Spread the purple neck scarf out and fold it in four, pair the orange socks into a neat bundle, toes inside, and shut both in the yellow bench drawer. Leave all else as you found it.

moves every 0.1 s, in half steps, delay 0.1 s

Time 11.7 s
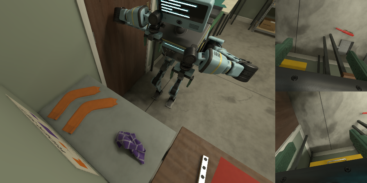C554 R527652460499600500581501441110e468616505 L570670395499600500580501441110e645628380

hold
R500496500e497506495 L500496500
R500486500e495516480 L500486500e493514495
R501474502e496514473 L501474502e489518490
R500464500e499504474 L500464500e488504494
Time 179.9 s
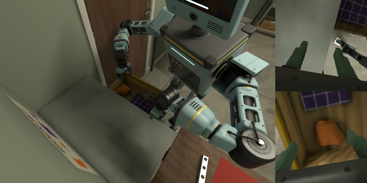C554 R481697422516598488440500420100e480638506 L523671336483598513559500580054e587608275

R562520570480498490460
R575522586476498492460
R577522583478498491460
R576524575478498491460
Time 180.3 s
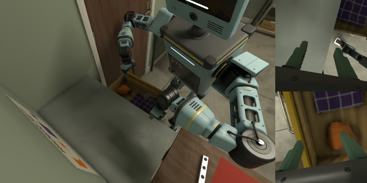C554 R491701434522595476441493419068e489625520 L523671336483598513560500580054e587608275

R571528564480498492460
R565542544488500499461
R562554523495500507500
R558558510498500510500
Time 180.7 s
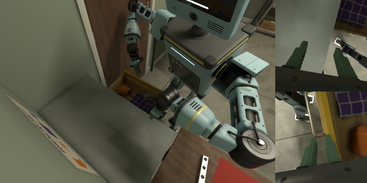C554 R507708447526590464441485421010e497609527 L523671336483598513559500580054e587608275

R554556505498502510500
R542550495497502508500
R527548487496500506500
R515546484496500506500
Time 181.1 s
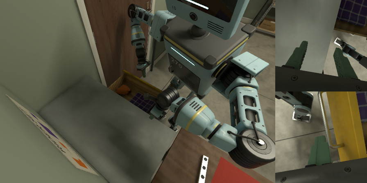C554 R519720448520590462442479421000e496619526 L523671336483598513559500580054e587608275

R508544480495500504500
R498538472494500505500
R486530462491500509500
R470518446487500511500e490540480
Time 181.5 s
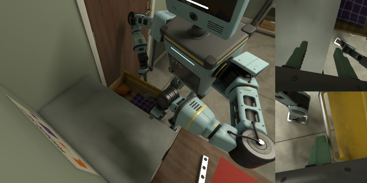C554 R521729443516589458443474422000e496631524 L523671336483598513559500580054e587608275

R453508429484500512500
R442502421480500514500
R442502421480500514500
R442500421481500516500e507550481
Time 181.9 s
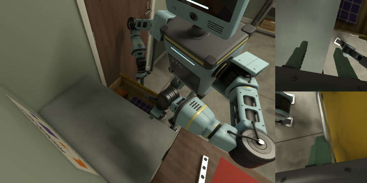C554 R512732430508585448446460426000e494639519 L523671336483598512560500580054e587608275

R440500422481500516500e517558485
R445500427480500514500e521558483 Le498494501
R444500425480500514500e523560478
R443500423480500514500e525562473
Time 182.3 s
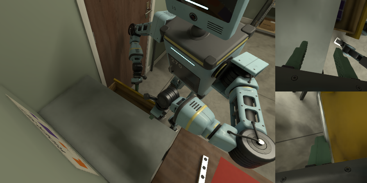C554 R500732413500577436451444433000e496651515 L523671336483598512559500580054e587608275

R444500425480500514500e525564468
R445500427480502514500e522562463
R445500427481502516500e517556456
R454500440486500511500e510542460
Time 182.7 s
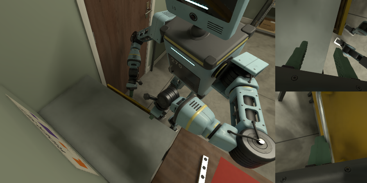C554 R488732397492566425458430443000e501665508 L523671336483598513560500580054e587608275

R467500458492500506500
R478500473
R482500477
R483500479
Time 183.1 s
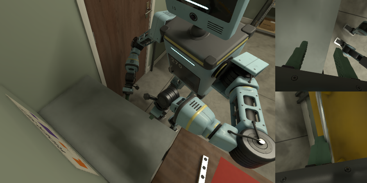C554 R480732386488559420462423448000e501671500 L523671336483598512559500580054e587607275

R483500479
R489500487
R496500495
hold
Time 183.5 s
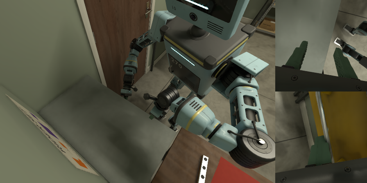C554 R477732382488560421462423448000e499672497 L523671336483598513560500580054e587607275

hold
hold
R509496523502500499510
R522488550505500496531
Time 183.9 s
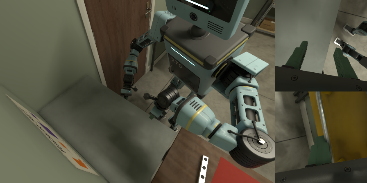C554 R477732383488560421462423448000e499672497 L523671336483598513560500580054e587607275

R531476574513500489500
R528462586521500483540
R525456590526500481532
R525456584526500481500
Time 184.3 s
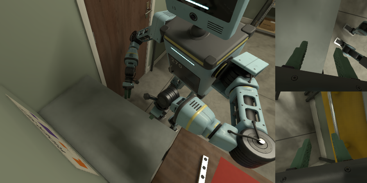C554 R483726399493569428456433440049e499662508 L523671336483598513560500580054e587607275

R516474552516500488500
R507492519
hold
hold
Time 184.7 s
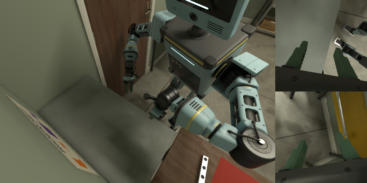C554 R485721408498576435451443434060e496650515 L523671336483598513559500580054e587607275

hold
hold
hold
R498500501
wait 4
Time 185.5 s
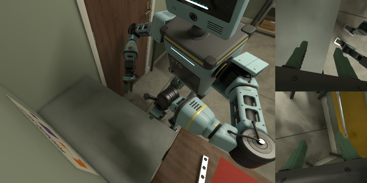C554 R485721408498576435451443434060e496650515 L523671336483598513560500580054e587607275

hold
hold
hold
hold
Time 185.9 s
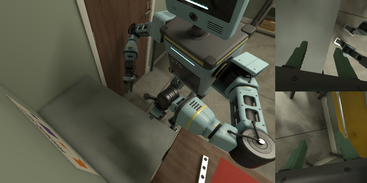C554 R485721408498576435451443434060e496650515 L523671336483598513560500580054e587607275

hold
hold
hold
hold
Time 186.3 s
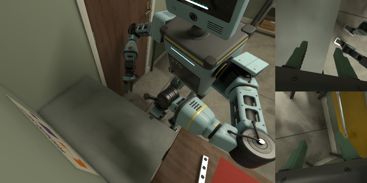C554 R485721408498576435451443434060e496650515 L523671336483598513560500580054e587607275

done
